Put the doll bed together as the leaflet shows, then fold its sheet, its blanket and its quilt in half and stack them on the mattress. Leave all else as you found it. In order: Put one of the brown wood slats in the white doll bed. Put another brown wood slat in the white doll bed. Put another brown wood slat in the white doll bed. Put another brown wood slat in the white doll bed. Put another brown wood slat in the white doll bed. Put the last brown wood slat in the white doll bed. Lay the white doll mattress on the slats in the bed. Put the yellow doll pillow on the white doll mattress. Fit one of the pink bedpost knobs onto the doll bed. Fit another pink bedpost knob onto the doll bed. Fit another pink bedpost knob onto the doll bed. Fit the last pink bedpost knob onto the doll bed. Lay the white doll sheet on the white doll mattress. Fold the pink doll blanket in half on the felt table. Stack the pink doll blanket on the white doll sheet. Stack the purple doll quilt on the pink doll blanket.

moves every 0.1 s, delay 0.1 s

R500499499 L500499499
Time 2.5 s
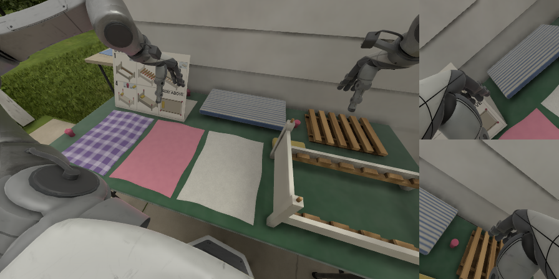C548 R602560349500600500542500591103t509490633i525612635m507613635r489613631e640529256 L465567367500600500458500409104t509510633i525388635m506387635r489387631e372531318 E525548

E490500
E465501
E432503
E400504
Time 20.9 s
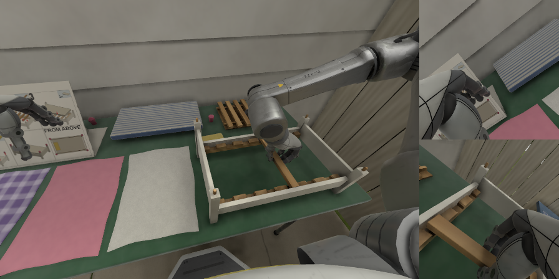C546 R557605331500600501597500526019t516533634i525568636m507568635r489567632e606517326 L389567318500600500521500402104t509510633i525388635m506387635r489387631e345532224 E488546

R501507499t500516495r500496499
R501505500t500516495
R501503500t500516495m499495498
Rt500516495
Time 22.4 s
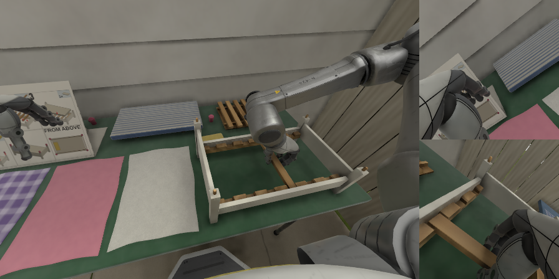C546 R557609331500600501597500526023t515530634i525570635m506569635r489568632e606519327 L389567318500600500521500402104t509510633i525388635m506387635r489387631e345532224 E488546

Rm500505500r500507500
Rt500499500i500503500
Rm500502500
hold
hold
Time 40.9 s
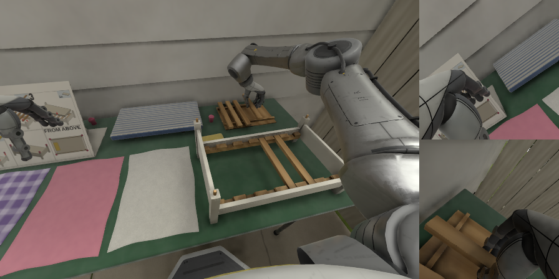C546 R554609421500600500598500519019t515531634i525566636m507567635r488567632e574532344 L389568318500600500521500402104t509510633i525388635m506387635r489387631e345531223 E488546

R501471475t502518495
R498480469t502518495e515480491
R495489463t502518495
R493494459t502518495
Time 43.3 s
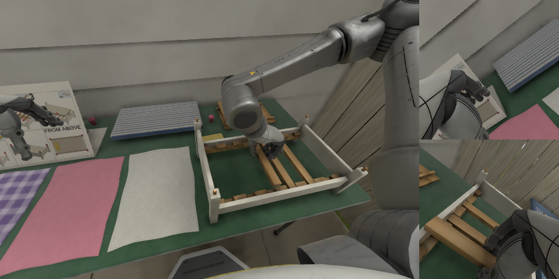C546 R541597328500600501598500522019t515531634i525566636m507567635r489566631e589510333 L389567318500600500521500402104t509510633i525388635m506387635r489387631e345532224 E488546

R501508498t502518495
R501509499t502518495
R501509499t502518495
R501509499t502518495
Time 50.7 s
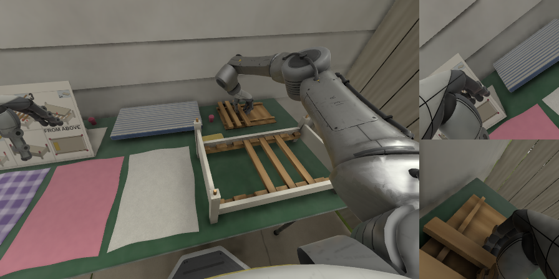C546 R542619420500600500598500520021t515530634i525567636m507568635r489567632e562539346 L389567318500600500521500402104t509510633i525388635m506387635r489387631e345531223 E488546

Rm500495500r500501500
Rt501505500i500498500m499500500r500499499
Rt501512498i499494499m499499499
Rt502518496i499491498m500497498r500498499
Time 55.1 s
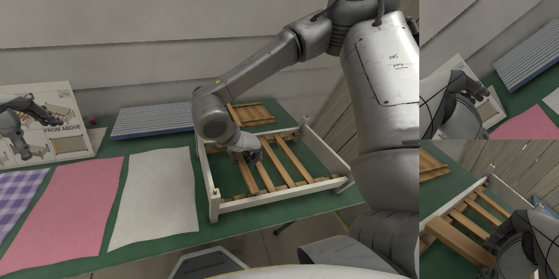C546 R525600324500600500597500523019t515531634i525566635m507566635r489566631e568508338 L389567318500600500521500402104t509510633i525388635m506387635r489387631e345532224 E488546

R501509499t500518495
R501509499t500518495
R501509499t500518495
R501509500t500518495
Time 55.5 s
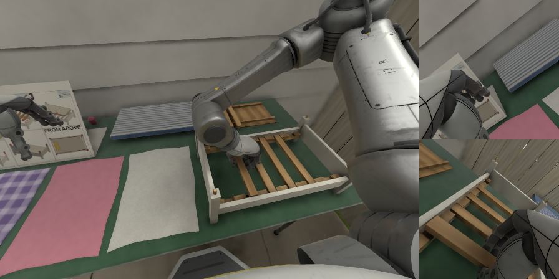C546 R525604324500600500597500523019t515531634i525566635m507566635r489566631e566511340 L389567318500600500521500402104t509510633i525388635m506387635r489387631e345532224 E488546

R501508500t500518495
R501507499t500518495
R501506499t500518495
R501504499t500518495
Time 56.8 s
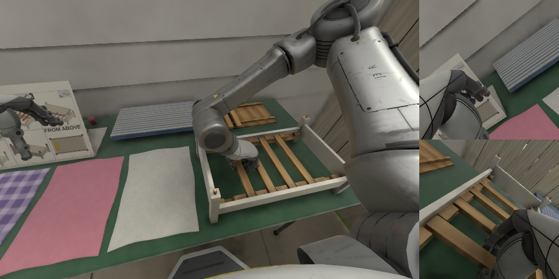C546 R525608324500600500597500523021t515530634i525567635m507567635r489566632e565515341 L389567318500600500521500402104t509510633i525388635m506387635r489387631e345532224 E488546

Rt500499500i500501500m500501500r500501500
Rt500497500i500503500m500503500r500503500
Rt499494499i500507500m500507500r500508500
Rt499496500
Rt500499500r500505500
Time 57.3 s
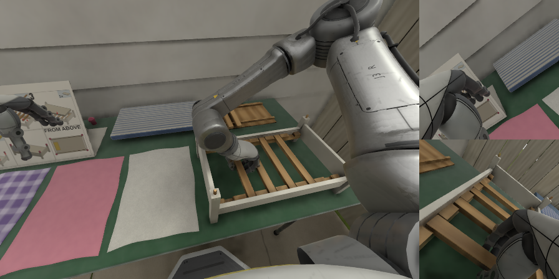C546 R525609324500600500597500523026t515527634i525570635m507570635r489569631e565515341 L389567318500600500521500402104t509510633i525388635m506387635r489387631e345532224 E488546

Rt500502500
hold
hold
R501495500
R501490500
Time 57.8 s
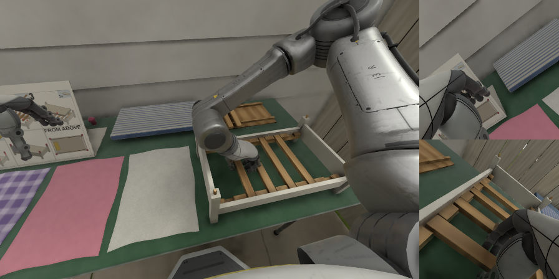C546 R525609324500600500597500523033t514526634i525575635m507575635r489576632e565515341 L389567318500600500521500402104t509510633i525388635m506387635r489387631e345532224 E488546

R501484501
R502480504e508484493
R503477512
R504477521
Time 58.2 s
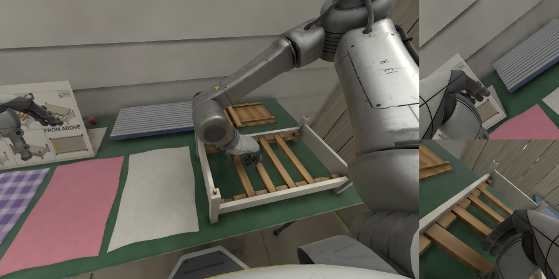C546 R525603325500600500597500523033t515526634i525575635m507575635r489576632e568510339 L389567318500600500521500402104t509510633i525388635m506387635r489387631e345532224 E488546

R505482530500500501500
R506489536
R508495540501501501500
R508499542501501501500
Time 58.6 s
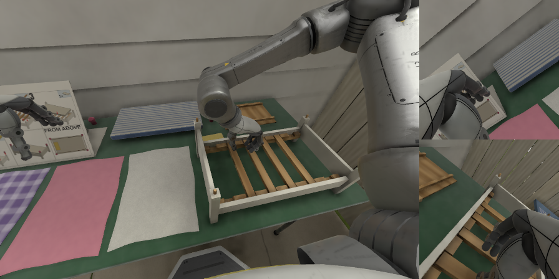C546 R526595335499600499597501523033t515526634i525575635m507575635r489576632e575506336 L389567318500600500521500402104t509510633i525388635m506387635r489387631e345532224 E488546

R508501543e507503500
R508502543501500501500e504504501
R508502543501500502500e503507502
R508502544501500502500e502508503
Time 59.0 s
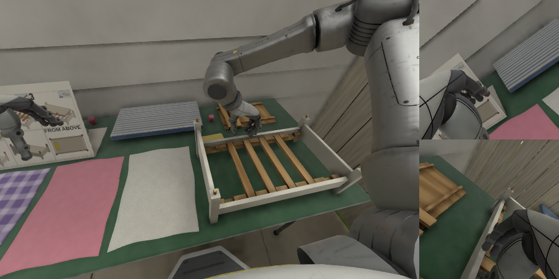C546 R529595356498600498598502522033t515526634i525575635m507575635r489576632e579508335 L389567318500600500521500402104t509510633i525388635m506387635r489387631e345531223 E488546

R508502544e498508504
R508503544501500501500
R508503543501501502500
R508503543
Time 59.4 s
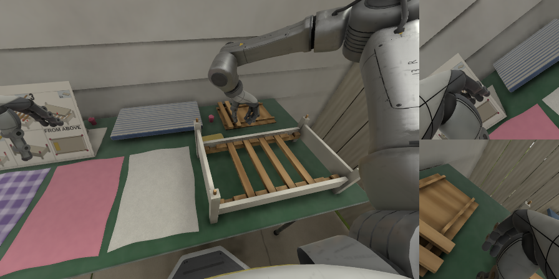C546 R532596376496600498598504522033t515526634i525575635m507575635r489576632e580511337 L389568318500600500521500402104t509510633i525388635m506387635r489387631e345531223 E488546

R508503544
R507503544502500501500
R506504542
R505506539501500501500
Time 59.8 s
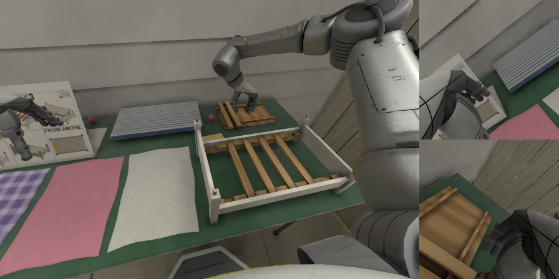C546 R535597395494600498598506521033t515526634i525575635m507575635r489576632e576516340 L389568318500600500521500402104t509510633i525388635m506387635r489387631e345531223 E488546

R503511535501500501500
R500516530502500501500
R498519524
R497520519
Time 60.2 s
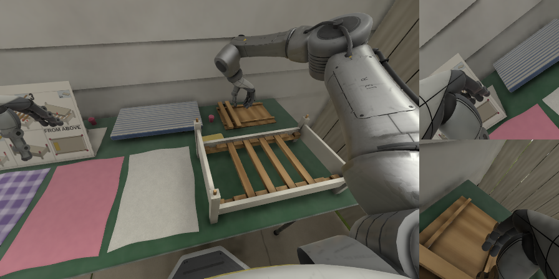C546 R536600410493600497598507520033t515526634i525575635m507575635r489576632e568524343 L389568318500600500521500402104t509510633i525388635m506387635r489387631e345531223 E488546

R497517513
R498511508
R499505503
R500501500
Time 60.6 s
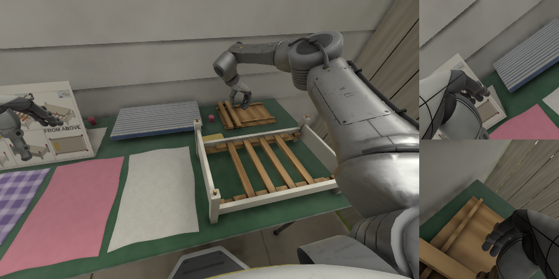C546 R535608418493600498598507520033t515526634i525575635m507575635r489576632e562531345 L389568318500600500521500402104t509510633i525388635m506387635r489387631e345531223 E488546

hold
hold
Rt498485500i501496500m500496501r500497501
Rr499495500
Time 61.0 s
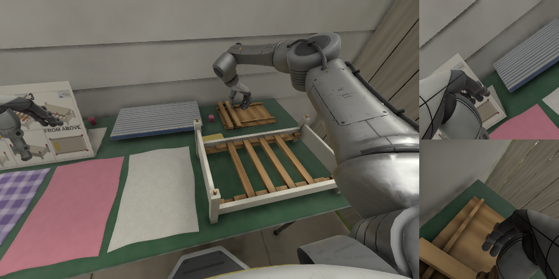C546 R535609418493600499598507520033t515526634i525575635m507575635r489576632e562532345 L389568318500600500521500402104t509510633i525388635m506387635r489387631e345531223 E488546

Rt498486499i501496500m500496500r499495500
Rt499493500i500496500m500495499r500494499
Rm500494499r500494499
Ri500497500m500495499r500494499
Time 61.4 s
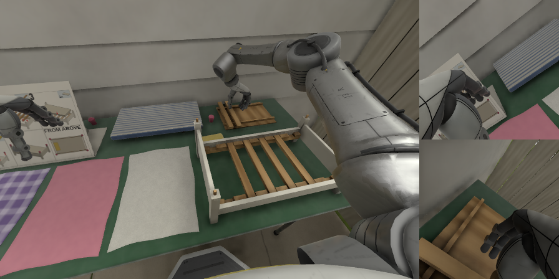C546 R535609418493600499598507520044t512510634i527570635m507570636r488571632e562532345 L389568318500600500521500402104t509510633i525388635m506387635r489387631e345531223 E488546

Ri500497500m500495499r500494499
Ri499497500m499495499r500494499
Ri499496500m499495499r501494498
Ri499495499m500494498r501494498
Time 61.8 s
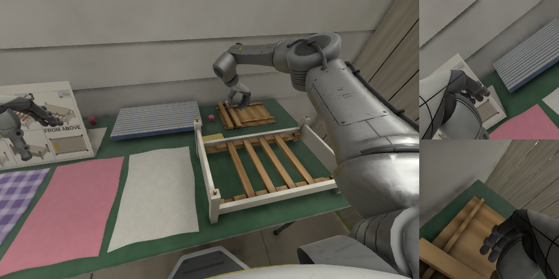C546 R535609418493600499598507520041t512508634i526566635m507563634r488563630e562532345 L389568318500600500521500402104t509510633i525388635m506387635r489387631e345531223 E488546

Ri499495499m500494498r500494498
Ri499494499m500495498
R501500499i499495499
R501502500500500501500i499494498
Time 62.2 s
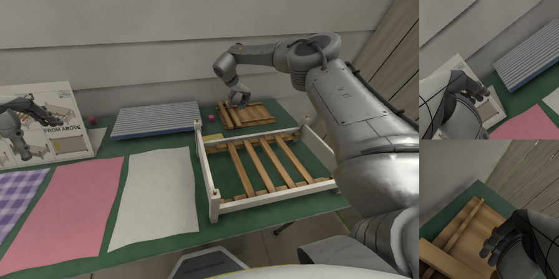C546 R535609418493600499598507520033t512508634i525559635m506555632r488554628e562532345 L389568318500600500521500402104t509510633i525388635m506387635r489387631e345531223 E488546

R501505500499500502500t500499500
R501509499499500503500
R501511499500500503500
R502512499500500502500t500499500
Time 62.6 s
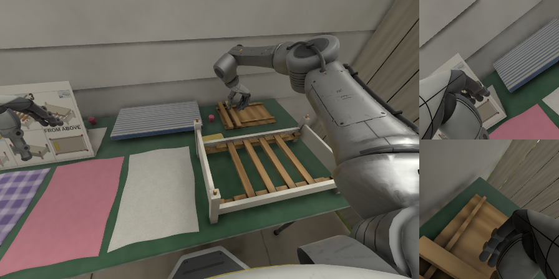C546 R535611418490600498597510520030t511507634i524554633m506554632r488554628e562533346 L389568318500600500521500402104t509510633i525388635m506387635r489387631e345531223 E488546

R501511499
R501511499500500501500
R501510499
R501507499
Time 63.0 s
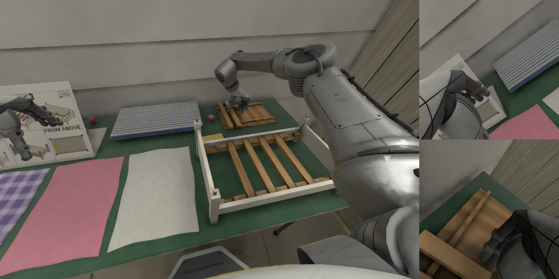C546 R535617419488599498597512520031t511507634i524554633m506554632r488554628e563536346 L389568318500600500521500402104t509510633i525388635m506387635r489387631e345531223 E488546

R501504499
hold
hold
hold
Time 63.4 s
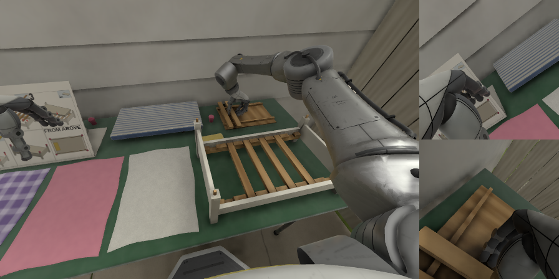C546 R535619418488599498597512520031t511507634i524554633m506554632r488554628e562538346 L389568318500600500521500402104t509510633i525388635m506387635r489387631e345531223 E488546

Rt502514501i500498499m500498498r500498498
Rt501508502
Rt501507502i500498499
Rt501508501i499499499
Rt502511500
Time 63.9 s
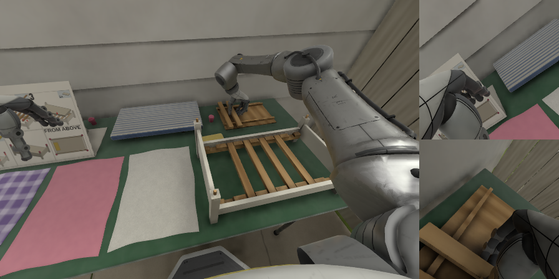C546 R535619418488599498597512520022t512514636i524552632m506553630r488552626e562538346 L389568318500600500521500402104t509510633i525388635m506387635r489387631e345531223 E488546

hold
Ri499497498m499498499r501499500
Ri499495497m499496498r501498500
Ri500493497m499495498r501497499
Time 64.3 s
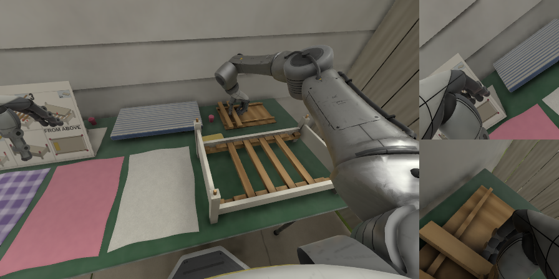C546 R535619419488599498597512520020t513517636i523554632m506553630r488552626e562538346 L389568318500600500521500402104t509510633i525388635m506387635r489387631e345531223 E488546

hold
hold
hold
hold
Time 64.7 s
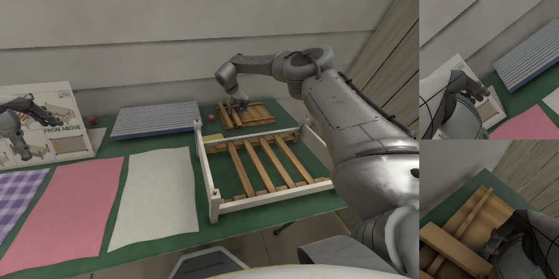C546 R535619418488599498597512520020t513516636i524552631m505552630r489551626e562538346 L389568318500600500521500402104t509510633i525388635m506387635r489387631e345531223 E488546

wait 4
R501495499
R501489499
R501482497
R502477495
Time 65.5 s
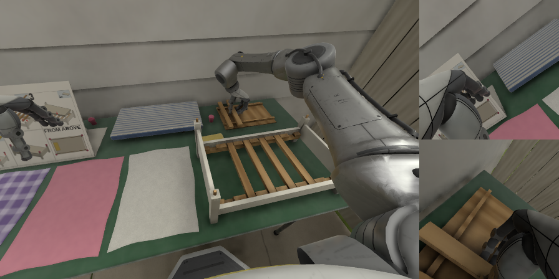C546 R535616418488599498597512520020t513515636i524552631m505552630r489551626e563537346 L389568318500600500521500402104t509510633i525388635m506387635r489387631e345531223 E488546

R503472492
R503467489
R503465483
R501467478
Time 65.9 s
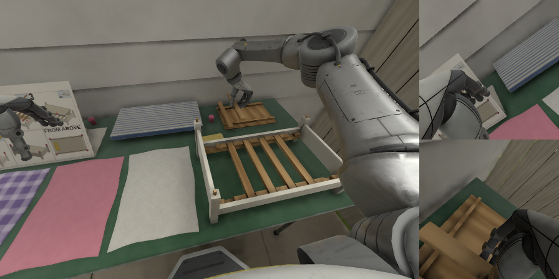C546 R535606415488599498597512520020t513515636i524552631m505552630r489551626e567528344 L389568318500600500521500402104t509510633i525388635m506387635r489387631e345531223 E488546

R498475472e512478492
R495484466e511480492
R493492461
R491496458499499500500
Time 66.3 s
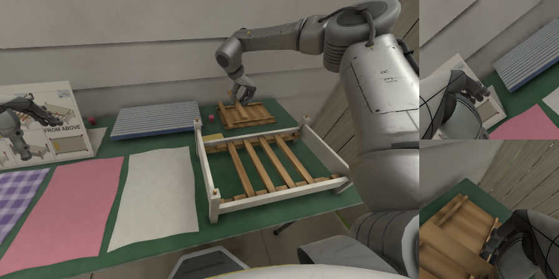C546 R534594402488599499597512520020t513515636i524552631m505552630r489551626e574518340 L389567318500600500521500402104t509510633i525388635m506387635r489387631e345531223 E488546

R490498457
R490499456
R490499456
R489499456
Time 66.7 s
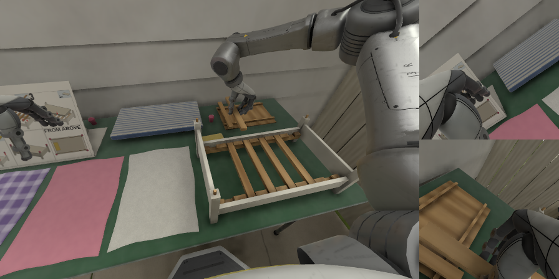C546 R530594386488599499597512522020t513515636i524552631m505552630r489551626e580513337 L389567318500600500521500402104t509510633i525388635m506387635r489387631e345531223 E488546

R489499456498499500500
R490499456
R490499456
R489499456499500500500e492494500
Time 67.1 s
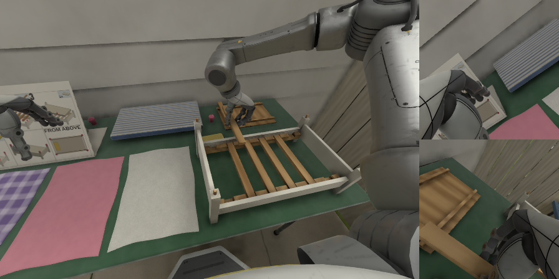C546 R524593364488599498597512522020t513515636i524552631m505552630r489551626e581510336 L389567318500600500521500402104t509510633i525388635m506387635r489387631e345531223 E488546

R489500457e489494501
R490500457
R490500458499499500500
R490500460
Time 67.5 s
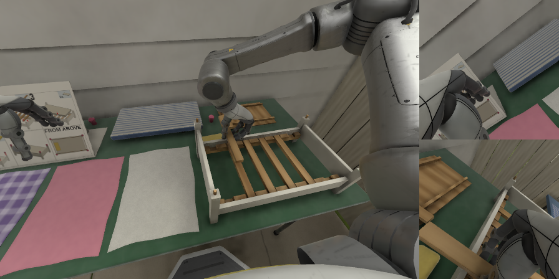C546 R520593346488599499597512523020t513515636i524552631m505552630r489551626e578507336 L389568318500600500521500402104t509510633i525388635m506387635r489387631e345532223 E488546

R491501464
R492502468
R493503471
R493503473e483500503
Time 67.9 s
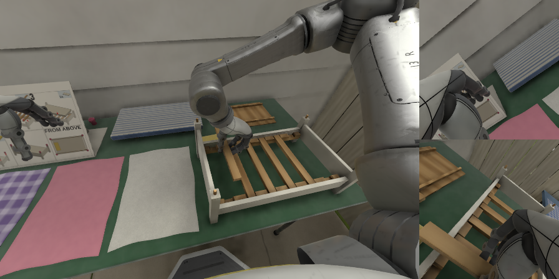C546 R516594331489599499597511523020t513515636i524552631m505552630r489551626e572507337 L389568318500600500521500402104t509510633i525388635m506387635r489387631e345532224 E488546

R494504477e483500502
R495506481
R497508488
R498508493
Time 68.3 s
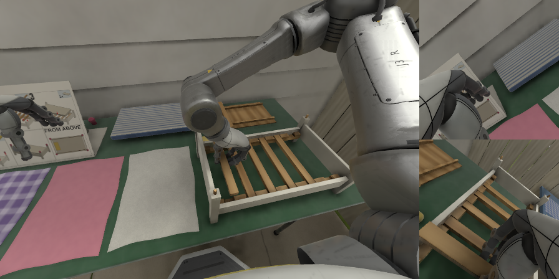C546 R513596323489599498597511523020t513515636i524552631m505552630r489551626e565506338 L389567318500600500521500402104t509510633i525388635m506387635r489387631e345532224 E488546

R499507497
R500505498
hold
hold
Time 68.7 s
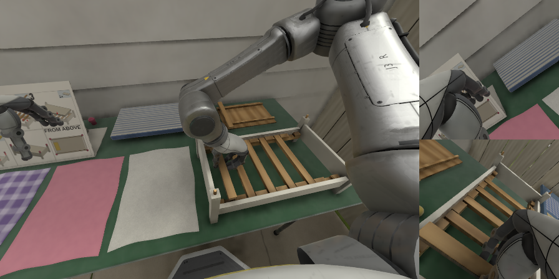C546 R512599321489599498597512523020t513515636i524552631m505552630r489551626e562509339 L390567318500600500521500402104t509510633i525388635m506387635r489387631e345532224 E488546

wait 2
R501501500
R501504500
R501506500
R501507500
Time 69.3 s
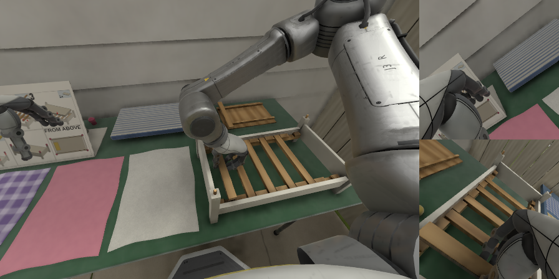C546 R512600321489599498597512523020t513515636i524552631m505552630r489551626e562509340 L389567318500600500521500402104t509510633i525388635m506387635r489387631e345532224 E488546

R501508500
R501509499
R501509499
R501509499
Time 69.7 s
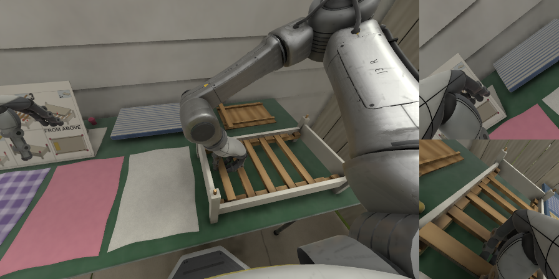C546 R512604321489599498597512523020t513515636i524552631m505552630r489551626e561512341 L390567318500600500521500402104t509510633i525388635m506387635r489387631e345532224 E488546

R501508500
R501506500
R501505499i499500500m501502500r499502501
R501504499r499504501
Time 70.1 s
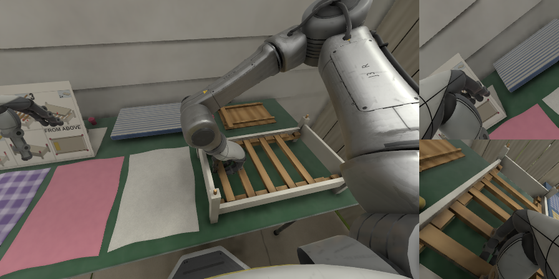C546 R512608322489599498597512523020t512515636i524551631m505551629r489550625e560515342 L390567318500600500521500402104t509510633i525388635m506387635r489387631e345532224 E488546

Rm501503500r499504501
Ri499499499m501501500r500501500
Rm500499500r500498500
R502500500i499497498r500498499
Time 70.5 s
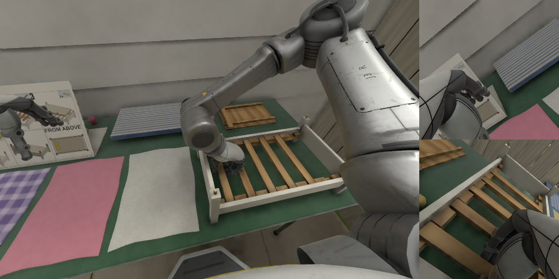C546 R512609321489599498597512523021t513516636i523553631m506554630r489554626e560515342 L390567318500600500521500402104t509510633i525388635m506387635r489387631e345532224 E488546

Rt499495499i500502502m500501502r500502502
Rt499493498i501502501m500502502
Rt498488498i501502501m500502502
R502500499500500499500t498486498i501502501m500503502r500502502
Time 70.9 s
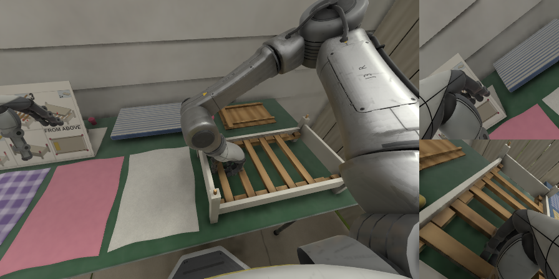C546 R512609322489599498597512523025t512512635i523554632m506553631r488554628e560516342 L390567318500600500521500402104t509510633i525388635m506387635r489387631e345532224 E488546

Rt499491499i500501501m500504503
Rm500506503
Rt500501500m501507504
Rm501507504
R502500499500500501500m501507503
